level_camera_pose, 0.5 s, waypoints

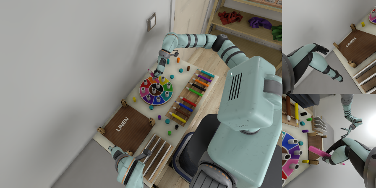R -11 716 500, -56 82 -8, -7 -14 -99, 4, tips 13 28 104, 13 52 105, 6 37 53. L -161 678 76, 0 100 0, 80 0 -60, 81, tips 13 10 103, 18 -89 104, 3 -90 105. Base. Camera 1684, -11 87 47, 99 12 0
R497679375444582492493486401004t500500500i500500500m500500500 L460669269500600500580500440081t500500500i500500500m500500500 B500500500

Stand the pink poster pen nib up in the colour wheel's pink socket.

R479692379420559490509496401000t500511496i501490497 L460670269
